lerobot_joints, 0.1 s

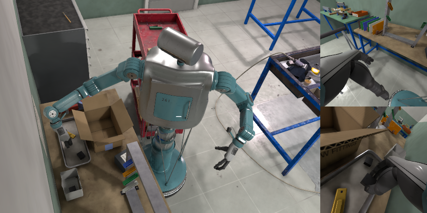R joints -7 48 29 63 80 -83 -80, 271 -580 62, -16 4 -99, 78 62 -11, 32, tips 15 20 125, 21 67 126, 4 67 125. L joints -26 39 22 128 68 -69 23, 300 290 169, -17 -57 -81, -98 -1 21, 96, tips 15 12 123, 21 -106 124, 4 -106 125. Torso joints 376. Base. Camera 1226 -86 1526, -68 1 -73, -10 99 11
{"right_j1.pos": -7.3, "right_j2.pos": 47.9, "right_j3.pos": 29.0, "right_j4.pos": 62.7, "right_j5.pos": 79.9, "right_j6.pos": -82.5, "right_j7.pos": -79.6, "right_grip.pos": 33, "right_thumb_x.pos": 15.0, "right_thumb_y.pos": 20.1, "right_thumb_z.pos": 124.6, "right_index_x.pos": 21.4, "right_index_y.pos": 67.1, "right_index_z.pos": 125.7, "right_middle_x.pos": 3.8, "right_middle_y.pos": 66.6, "right_middle_z.pos": 125.2, "left_j1.pos": -26.5, "left_j2.pos": 38.8, "left_j3.pos": 21.8, "left_j4.pos": 128.2, "left_j5.pos": 68.0, "left_j6.pos": -69.2, "left_j7.pos": 22.7, "left_grip.pos": 100, "left_thumb_x.pos": 15.2, "left_thumb_y.pos": 12.0, "left_thumb_z.pos": 123.1, "left_index_x.pos": 21.2, "left_index_y.pos": -105.7, "left_index_z.pos": 124.2, "left_middle_x.pos": 4.1, "left_middle_y.pos": -106.2, "left_middle_z.pos": 125.3, "t1.pos": 375.8, "forward.pos": 0.0, "left.pos": 0.0, "turn_left.pos": 0.0}

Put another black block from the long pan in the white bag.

{"right_j1.pos": -11.3, "right_j2.pos": 45.7, "right_j3.pos": 32.5, "right_j4.pos": 76.8, "right_j5.pos": 78.9, "right_j6.pos": -80.4, "right_j7.pos": -71.4, "right_grip.pos": 16, "right_thumb_x.pos": 16.5, "right_thumb_y.pos": 38.6, "right_thumb_z.pos": 120.6, "right_index_x.pos": 20.4, "right_index_y.pos": 55.6, "right_index_z.pos": 122.7, "right_middle_x.pos": 3.8, "right_middle_y.pos": 62.9, "right_middle_z.pos": 123.5, "left_j1.pos": -26.5, "left_j2.pos": 38.8, "left_j3.pos": 21.8, "left_j4.pos": 128.2, "left_j5.pos": 68.0, "left_j6.pos": -69.2, "left_j7.pos": 22.7, "left_grip.pos": 100, "left_thumb_x.pos": 15.1, "left_thumb_y.pos": 11.9, "left_thumb_z.pos": 123.1, "left_index_x.pos": 21.2, "left_index_y.pos": -105.6, "left_index_z.pos": 124.3, "left_middle_x.pos": 4.1, "left_middle_y.pos": -106.1, "left_middle_z.pos": 125.3, "t1.pos": 375.8, "forward.pos": -0.1, "left.pos": 0.2, "turn_left.pos": 0.0}
